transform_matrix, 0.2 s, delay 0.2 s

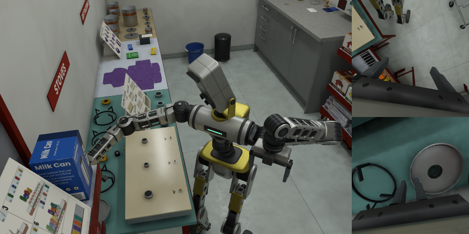R 523 -478 76, 0 0 -100, 82 58 0, 22. L 330 311 490, 0 0 -100, 0 100 0, 110. Base. Camera 1059 447 1285, -65 -46 -61, -53 84 -6
right matrix: -0.576 0.817 0.002 0.523 0.817 0.576 0.004 -0.478 0.002 0.003 -1.000 0.076; gripper: 0.022
left matrix: -1.000 0.000 0.001 0.330 0.000 1.000 -0.001 0.311 -0.001 -0.001 -1.000 0.490; gripper: 0.110
base: 0.000 0.000 0.000

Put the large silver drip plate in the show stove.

right matrix: -0.577 0.817 0.003 0.523 0.817 0.577 0.003 -0.478 0.001 0.004 -1.000 0.070
left matrix: -1.000 0.000 0.000 0.330 0.000 1.000 0.000 0.311 0.000 0.000 -1.000 0.490
